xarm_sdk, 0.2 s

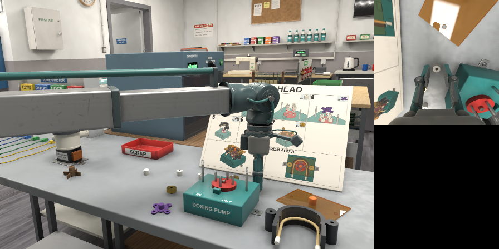R 588 745 908, 0 0 -100, 31 -95 0, 30. Base. Camera 838 27 1241, -54 81 -23, 84 54 -3
arm.set_servo_cartesian([588.1, 745.2, 908.4, 179.8, 0.1, 18.4])
arm.set_gripper_position(265)
base.move(0.0, 0.0, 0.0)

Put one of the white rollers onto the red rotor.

arm.set_servo_cartesian([588.1, 745.2, 903.4, 179.9, 0.0, 18.4])
arm.set_gripper_position(0)
base.move(-0.1, 0.0, 0.0)
